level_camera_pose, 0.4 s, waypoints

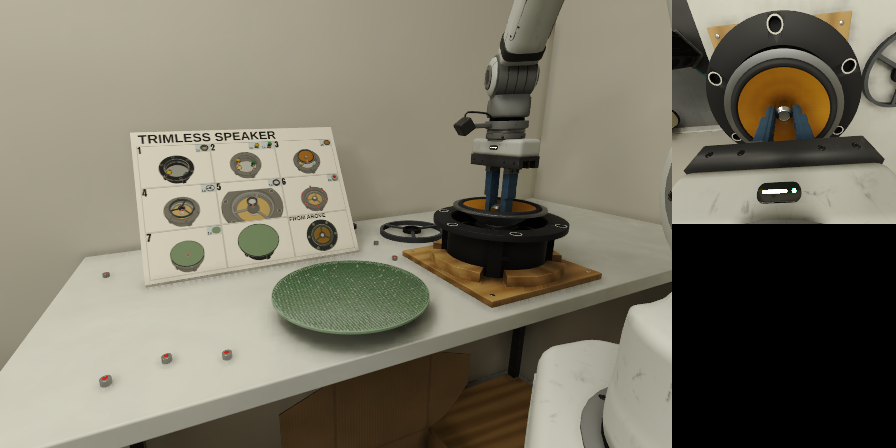R 298 156 655, 0 100 -1, -38 1 93, 24. Camera 276, -1 27 96, 100 2 0
R574539414500600499462501593024

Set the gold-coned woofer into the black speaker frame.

R574540414500600499463501593000
